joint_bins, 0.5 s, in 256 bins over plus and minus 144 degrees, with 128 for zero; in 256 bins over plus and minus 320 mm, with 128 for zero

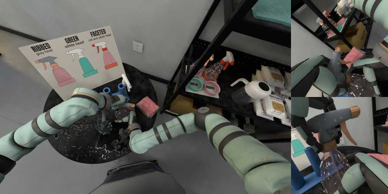R joints 71 30 -95 102 120 99 -32, 522 24 68, 52 69 -50, 79 -61 0, 81, tips 13 -15 101, 17 94 102, 3 94 103. L joints 61 39 -43 117 67 -84 36, 520 19 153, -1 0 -100, -53 85 0, 27, tips 12 -19 104, 18 -58 105, 3 -58 105. Torso joints 12. Base. Head -12 34. Camera 334 -17 636, 41 -17 -90, -17 -98 10

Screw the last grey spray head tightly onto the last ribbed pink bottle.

126 117 132 120 118 153 117 255 128 128 128 128 128 128 128 128 128 120 108 130 129 105 90 179 38 128 128 128 128 128 128 128 128 128 128 128 128 128 128 128
